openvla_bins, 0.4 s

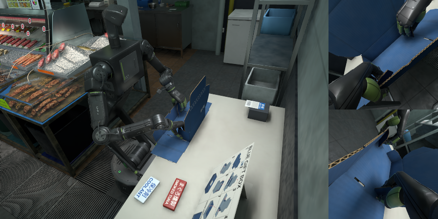R 107 158 1193, 47 80 39, 53 -60 60, 0, tips 15 37 125, 21 49 125, 4 50 124, -13 48 122, -28 49 109. L 98 -1 1375, 8 79 61, -83 -29 48, 19, tips 15 -32 123, 21 -66 125, 4 -64 125, -13 -62 122, -28 -64 110. Base. Camera 870, -7 -80 -60

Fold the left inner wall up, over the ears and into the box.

128 128 128 128 128 128 0 128 128 128 128 128 128 128 128 128 128 128 128 128 128 128 144 115 143 130 143 141 140 128 134 128 128 123 128 128 125 128 128 122 128 129 123 128 128 128 128
